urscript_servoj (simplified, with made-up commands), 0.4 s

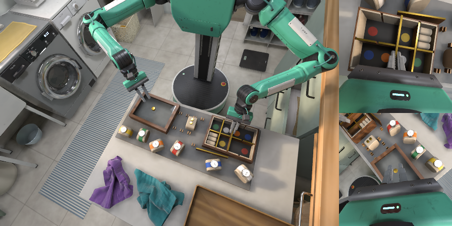R joints 79 47 -80 107 -98 57 2, 627 -111 197, 32 51 -80, 85 -53 0, 18. L joints 40 62 -54 116 -139 69 52, 592 340 60, 54 1 -84, 1 -100 0, 4. Torso joints 593. Camera 945 240 884, -36 -27 -89, -39 91 -12
right: servoj([1.3740, 0.8144, -1.3929, 1.8743, -1.7140, 0.9908, 0.0317])
right: rq_move(214)
left: servoj([0.6919, 1.0763, -0.9392, 2.0200, -2.4291, 1.2036, 0.9089])
left: rq_move(246)
set_torso([0.593])

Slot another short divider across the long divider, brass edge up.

left: servoj([0.6779, 1.0690, -0.9455, 2.0052, -2.4423, 1.1890, 0.9092])
left: rq_move(254)
